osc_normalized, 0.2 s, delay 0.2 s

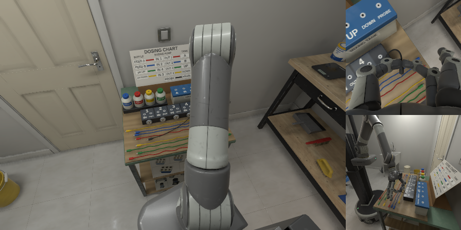R 549 -438 909, 31 -40 -86, -78 -62 1, 0, tips 0 -14 158, 30 95 176, 0 5 161, -30 95 176. Base. Head -28 50. Camera 8 121 1665, 57 -30 -77, -46 -89 0

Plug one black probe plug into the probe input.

[0.090, 0.041, -0.002, -0.269, -0.177, -0.049, 1.00, 0.000, 0.000, 0.000, 0.000, 0.000, 0.000, 0.000, 0.000, 0.000, 0.000, 0.000, 0.000, 0.000, 0.000, 0.000, 0.000, 0.000]
